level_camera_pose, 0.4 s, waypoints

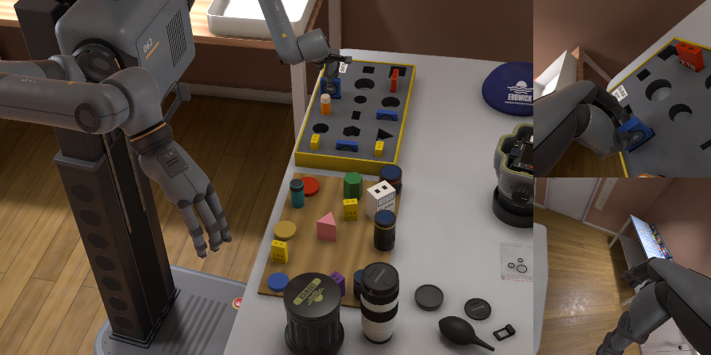R -176 917 884, -1 100 0, 64 1 -77, 96, tips 17 -13 122, 29 106 123, 6 107 125, -18 107 121. L 80 1409 1875, 1 100 3, -26 3 -96, 9, tips 17 -33 123, 25 -59 125, 6 -59 124, -14 -42 56. Base. Camera 1517, -5 69 72, 100 7 0
R456729471499600500564501423096t500500500i500500500m500500500r500500500 L520852719501600503474503404009t500500500i500500500m500500500r500500500 B500500500

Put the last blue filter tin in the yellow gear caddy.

L520858719501600503474503404000t502486495i499508498m500507497
